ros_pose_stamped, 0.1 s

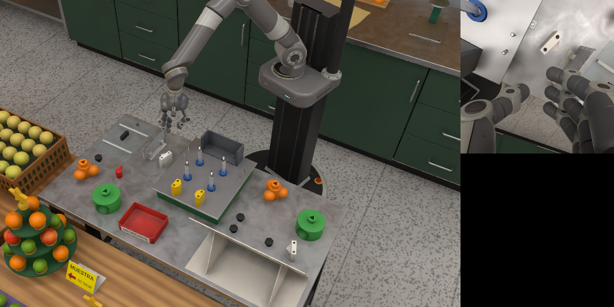R 595 -168 186, 4 -5 -100, 68 -73 6, 22, tips 0 -24 176, 30 21 178, 0 21 178, -30 21 178. Base. Camera 1547 1016 1572, -52 -46 -72, -70 72 4
pose: {position: {x: 0.5954, y: -0.1677, z: 0.1856}, orientation: {x: 0.929, y: 0.368, z: 0.008, w: 0.028}}
gripper: {position: 0.0215}
thumb: {thumb_x: 0.0000, thumb_y: -0.0236, thumb_z: 0.1758}
index: {index_x: 0.0303, index_y: 0.0212, index_z: 0.1779}
middle: {middle_x: 0.0000, middle_y: 0.0213, middle_z: 0.1780}
ring: {ring_x: -0.0303, ring_y: 0.0213, ring_z: 0.1783}
base: {forward: 0.0000, left: 0.0000, turn_left: 0.000}

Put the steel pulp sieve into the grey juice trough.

pose: {position: {x: 0.6284, y: -0.2155, z: 0.1735}, orientation: {x: 0.973, y: 0.231, z: 0.000, w: 0.014}}
gripper: {position: 0.0217}
thumb: {thumb_x: 0.0000, thumb_y: -0.0237, thumb_z: 0.1757}
index: {index_x: 0.0303, index_y: 0.0213, index_z: 0.1778}
middle: {middle_x: 0.0000, middle_y: 0.0211, middle_z: 0.1779}
ring: {ring_x: -0.0303, ring_y: 0.0212, ring_z: 0.1776}
base: {forward: -0.0002, left: 0.0000, turn_left: -0.001}
